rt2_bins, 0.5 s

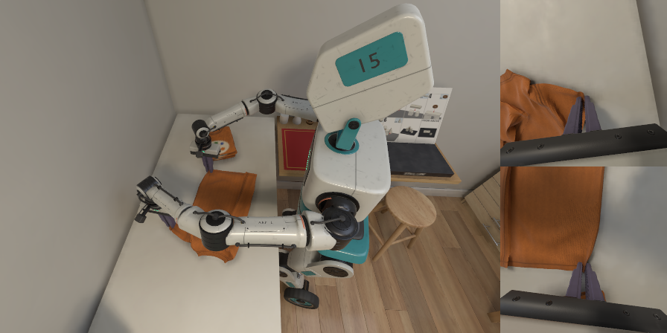R 583 -74 795, -2 0 -100, 100 8 -2, 8. L 620 241 795, -2 0 -100, 100 8 -2, 7. Base. Camera 197 559 1675, 17 -62 -77, -96 -29 1

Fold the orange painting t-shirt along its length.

0 124 128 128 126 129 128 249 125 128 128 128 128 128 251 128 128 128
